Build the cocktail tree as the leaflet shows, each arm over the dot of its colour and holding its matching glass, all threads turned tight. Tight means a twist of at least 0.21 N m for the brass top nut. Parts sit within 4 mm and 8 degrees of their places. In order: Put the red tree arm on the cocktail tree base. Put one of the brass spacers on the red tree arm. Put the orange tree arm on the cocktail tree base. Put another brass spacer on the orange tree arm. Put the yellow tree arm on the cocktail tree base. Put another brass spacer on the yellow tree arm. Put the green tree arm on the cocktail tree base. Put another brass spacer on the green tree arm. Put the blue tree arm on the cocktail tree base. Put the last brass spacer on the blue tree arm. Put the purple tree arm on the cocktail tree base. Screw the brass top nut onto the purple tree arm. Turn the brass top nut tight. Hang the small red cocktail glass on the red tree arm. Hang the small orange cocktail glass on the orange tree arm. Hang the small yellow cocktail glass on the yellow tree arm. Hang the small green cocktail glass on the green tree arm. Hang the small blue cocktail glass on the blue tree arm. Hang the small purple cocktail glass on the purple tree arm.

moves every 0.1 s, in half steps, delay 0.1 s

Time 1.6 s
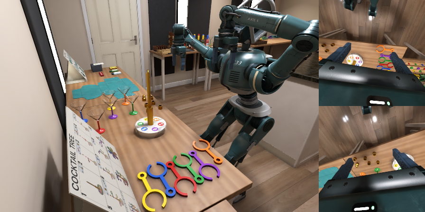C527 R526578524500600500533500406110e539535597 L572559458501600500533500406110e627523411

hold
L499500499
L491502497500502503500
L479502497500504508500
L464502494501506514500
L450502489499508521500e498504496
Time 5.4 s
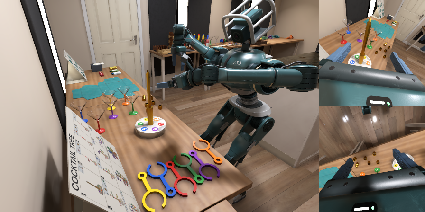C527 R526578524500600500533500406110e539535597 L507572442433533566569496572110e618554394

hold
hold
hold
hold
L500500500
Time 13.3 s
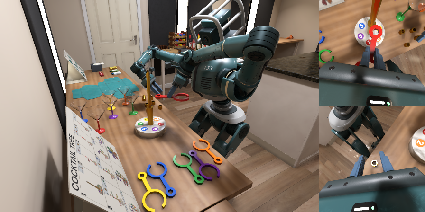C527 R498616515567571477468500405043e485565597 L509595457452588506513500599013e576525392

L490490526502490504500
hold
hold
hold
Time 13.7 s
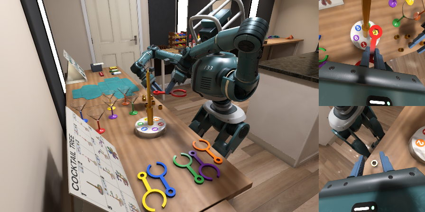C527 R498616515567571477468500405043e485565597 L507593461450586503506500600013e571519400

hold
hold
R500494500 L500494500
R500482500e499482499 L500482500e500482500
R500468500e497466497 L500466500e499464501
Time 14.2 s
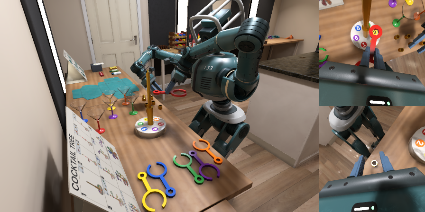C527 R498616515567571477468500405043e485565597 L507593461450586503506500600013e572520400

R500456500e497454497 L500456500e499454501
R500450500e499454499 L500450500e503456500
R500446500e500454500 L500446500e504456498
R500448500e499456499 L501448501e504456498
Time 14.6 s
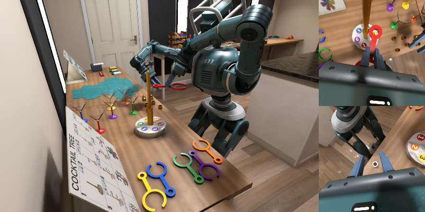C527 R498605515567571477468500405043e485557597 L507582461450586503506500600013e572511400

R500458500e499458499 L500458500e500458500
R500462500e499458499 L500462500e500458500
R500460500e499458499 L500460500e499458501
R500458500e499458499 L500458500e500458500
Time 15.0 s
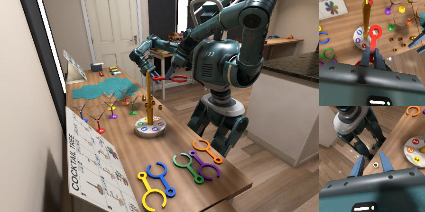C527 R498596515567571477468500405043e485547597 L507573461450586503506500600013e572502400

R500456500e499458499 L500456500e500458500
R500456500e499458499 L500456500e500458500
R500458500e499458499 L500458500e500458500
R500460500e499458499 L500460500e500458500
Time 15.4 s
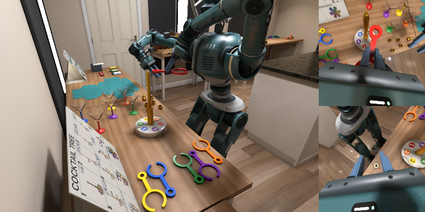C527 R498586514567571477468500405043e485538597 L507564461450586503506500600013e572493399

R500462500e499458499 L500462500e499458501
R500466500e499460499 L500466500e496458502
R500476500e497468497 L500476500e494464503
hold
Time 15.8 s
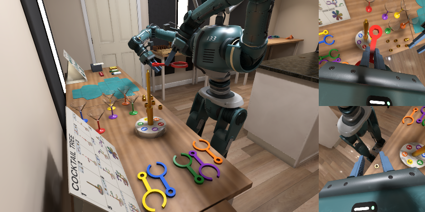C527 R498579514567571477468500405043e485529597 L507557461450586503506500600013e572484400

hold
hold
hold
hold
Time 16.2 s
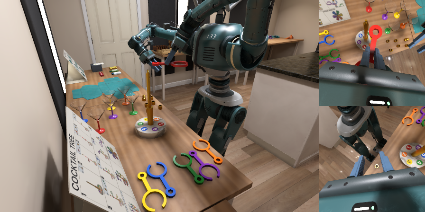C527 R498578514567571477468500405043e485528597 L507556461450586503506500600013e571482400

L484498485
L465500470500500497500
L458504463
L461506466
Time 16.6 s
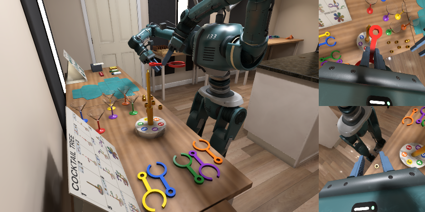C527 R498578514567571477468500405043e485528597 L502556457451587503507500600013e571484398

L475510480500500500500
L488518492
L497524500
L500526500
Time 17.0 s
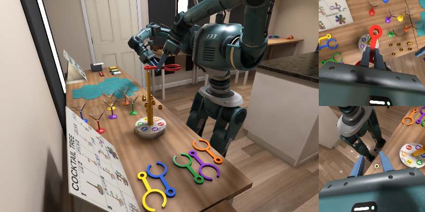C527 R498578514567571477468500405043e485528597 L498559454451587504506500600013e568487395

L500526500
L500526500e490500505
L500530500e489500506
L500538500
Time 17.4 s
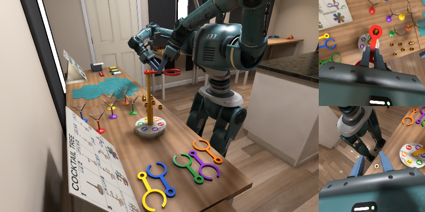C527 R498578514567571477468500405043e485528597 L498564454451587504507500600013e566488396

L500552500
L500564500
L500572500
L500574500e458530504
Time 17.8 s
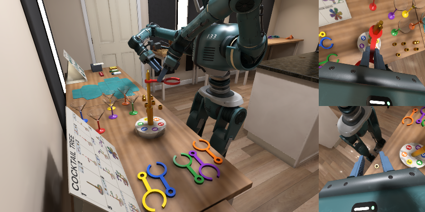C527 R498578515567571477468500405043e485528597 L498576454451587503506500600013e561491397

L500574500e458534504
L500574500e456540503
L500574500e457550499
L500572500e460554496
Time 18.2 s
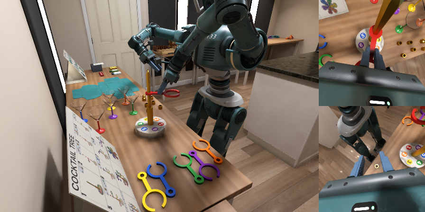C527 R498578514567571477468500405043e485528597 L498592454451587504507500600013e551498397

L500568500e465554497
L500560500
L500544500
L501528499e491536489
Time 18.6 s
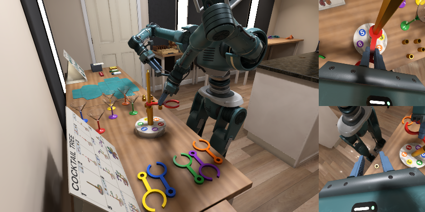C527 R498578514567571477468500405043e485528597 L498606454451587504506499600013e543510397

L501512499
L500504500
hold
hold
L500500500500500500515
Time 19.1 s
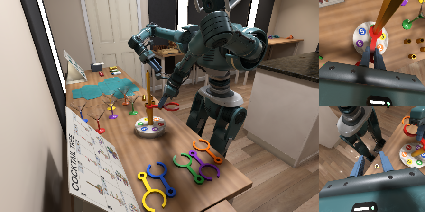C527 R498578514567571477468500405043e485528597 L498609454451587504507500600013e542515395

hold
hold
hold
R500504500 L501496499
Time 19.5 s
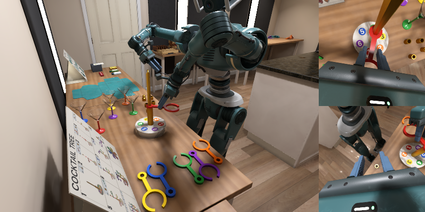C527 R498578514567571477468500405043e485528597 L498609454451587504507500600028e542515395

R500528500 L514478494
R501558501 L525460488500504500500
R501588501 L533458473500512497500e561476458
R499610501e482526481 L535468453498520496522e584500433
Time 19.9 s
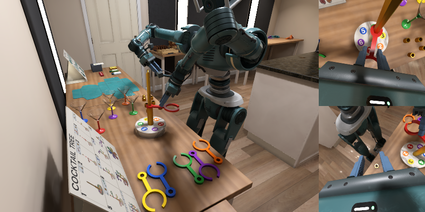C527 R498584515567571477468500405043e484530596 L500604453451587504508500600028e546511393

R499620501e478528474 L539488429498532496500e614526412
R501618501e478532471 L543504409500540497500e644544410
R501610501e481544474 L552518409500542500500e657560422
R500602503e487554479 L556524416502542504500
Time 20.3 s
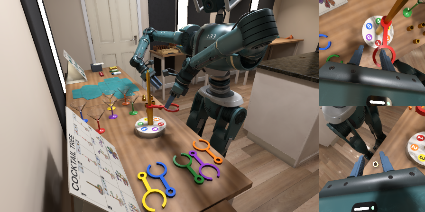C527 R499608515567570477468500405043e480536591 L509601439455588514528499596050e570515377

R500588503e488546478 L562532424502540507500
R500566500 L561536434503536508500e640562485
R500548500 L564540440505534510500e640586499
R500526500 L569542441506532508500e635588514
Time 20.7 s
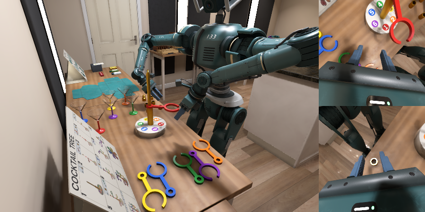C527 R499627516567570478468500405043e477545587 L521607423457586529554499584050e601527369

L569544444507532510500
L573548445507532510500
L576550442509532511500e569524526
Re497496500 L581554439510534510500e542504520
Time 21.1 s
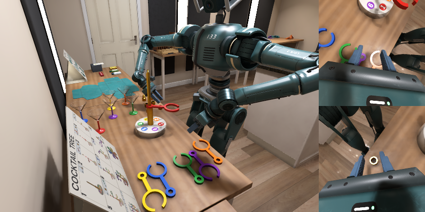C527 R499630516567571477468500405043e477546586 L536616411459580543571499570050e626542374

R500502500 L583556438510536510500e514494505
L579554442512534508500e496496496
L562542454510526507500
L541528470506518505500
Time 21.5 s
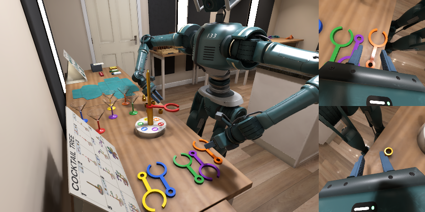C527 R499630516567571477468500405043e477546585 L553628398466573559586499551050e631542377

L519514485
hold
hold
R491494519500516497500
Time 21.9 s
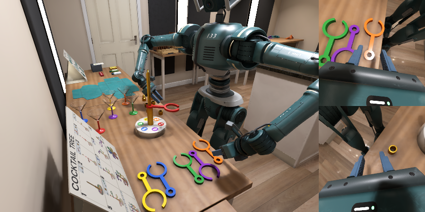C527 R499630516567571477468500405043e477546585 L559631394469571563590500544050e629542376

R482490540497532494500
R471488563496550493500
R465488579495564490500
R459492588493572490500
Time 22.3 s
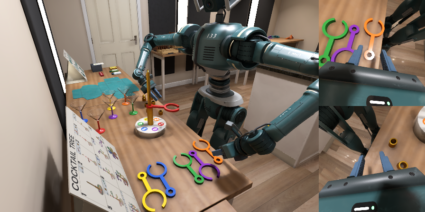C527 R495629523563568462449500414043e485545597 L559631394469571563590500544050e629542376

R457500591490572490500
R455506592490570493500
R456510588490566496500
R464512571491554497500
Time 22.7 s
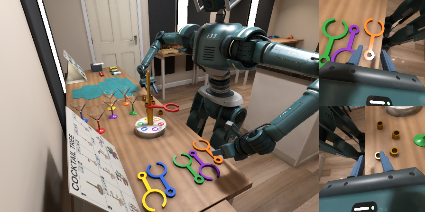C527 R486628542538561431412500452043e506543615 L559631394469571563590500544050e629542376

R474512552494538497500
R485506525499520499500
R496502507
R500500500500500500500
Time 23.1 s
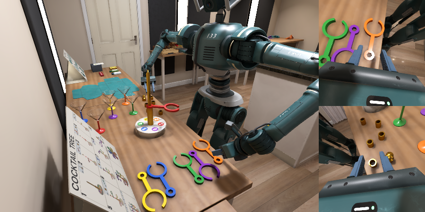C527 R481630553517558420402500479043e513541620 L559631394469571563590500544050e629542376

hold
hold
R506518497
R510538495
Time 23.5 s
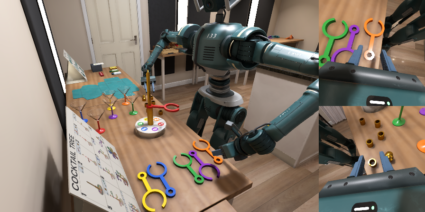C527 R480630554516558420402500480043e513541620 L559631394469571563590500544050e629542376

R510548498
R506546500
R503536500
R501528499
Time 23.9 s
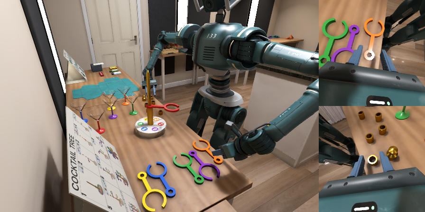C527 R482639553517557420402500480043e507543616 L559631394469571563590500544050e629542376

hold
R500506500
hold
R500500500500500500460
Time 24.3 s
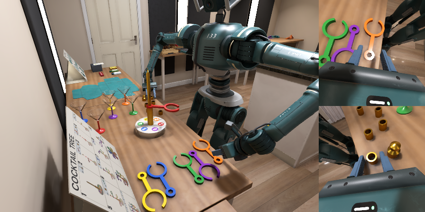C527 R482642553516558420402500480043e504545614 L559631394469571563590500544050e629542376

R500500500500500500460
R500500500500500500463
hold
hold
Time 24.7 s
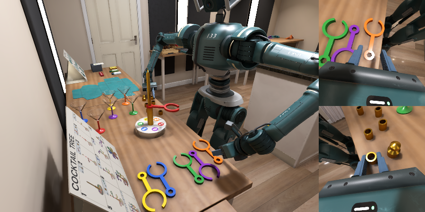C527 R482643553516558420402500480027e504545614 L559631394469571563590500544050e629542376

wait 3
R500476497
R503450491
R506432473497498500500
R511426456497496500500
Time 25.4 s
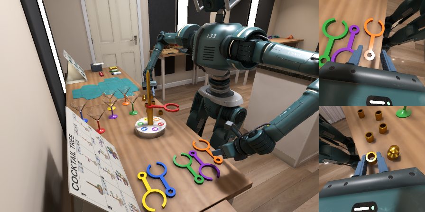C527 R483638552516558420402500480027e508543617 L559631394469571563590500544050e629542376

R510420436499494499500
R510416422497494497500
R505414415
R501414414497498500500
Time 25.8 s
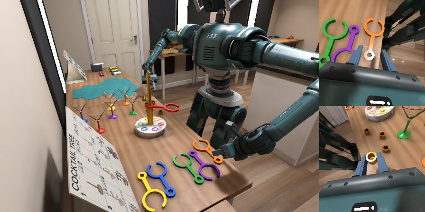C527 R485621539520557420403500476027e515540620 L559631394469571563590500544050e629542376

R498416414
R498416414499500499500
R497416415
R497416412
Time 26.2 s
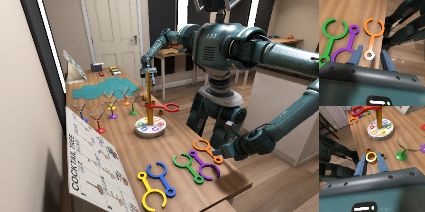C527 R484603521520556420403500475027e513539619 L559631394469571563590500544050e629542376

R496416414500502500500
R497416415
R498416414499504499500
R497418412500504497500
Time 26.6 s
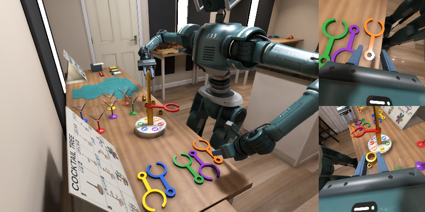C527 R484586503520557420403500476027e503541614 L559631394469571563590500544050e629542376

R497418412501504499500
R497418412
R498418414
R499424419500504500500
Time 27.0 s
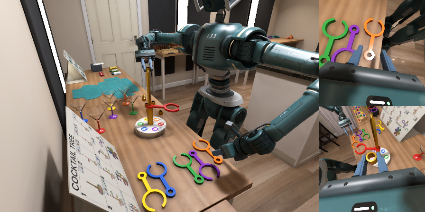C527 R483568484518557420402500478027e488538601 L559631394469571563590500544050e629542376

R499438434
R500456453
R499478477
hold
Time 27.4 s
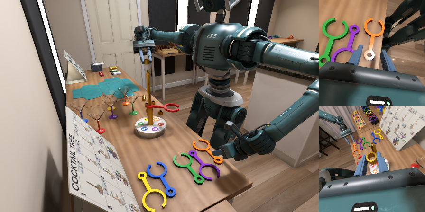C527 R483555470517558420402500480027e478533588 L559631394469571563590500544050e629542376

R500500500
hold
R501500496 L500504500
R505502477 L500516500
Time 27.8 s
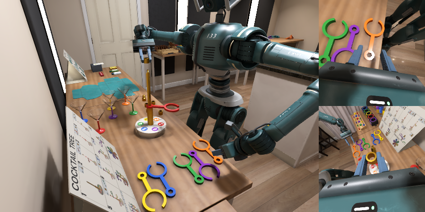C527 R482554469516557420402500480027e478532587 L559631394469571563590500544050e629542376

R506502456 L499532501
R508504442501500501500 L499540501
R508504439 L497538500
R507510454 L499530501e474508492
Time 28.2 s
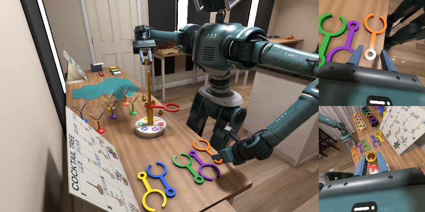C527 R484555459517558420402500479027e474531579 L558638394469571563590500544050e624543374

R503514470 L501524501500502500460e483510498
R501520487 L500512500500500500460e493508499
R500524497 L500504500500500500460
R501528501 L500500500500500500462
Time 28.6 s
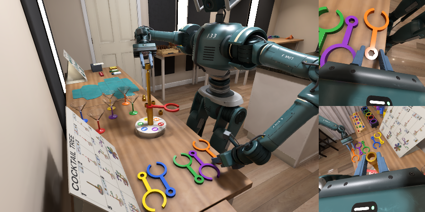C527 R484558454516558420402499480027e471531572 L558642394469571563590500544038e620544372

R500526500
R500526500 L500500500
R500530500
R499544501e500510500
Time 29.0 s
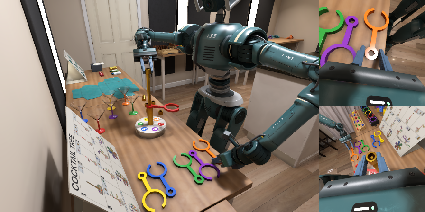C527 R485563454516558420402499480027e471533572 L558642394469571563590500544037e620544372

R500558500
R500568500
R500574500
R497574500
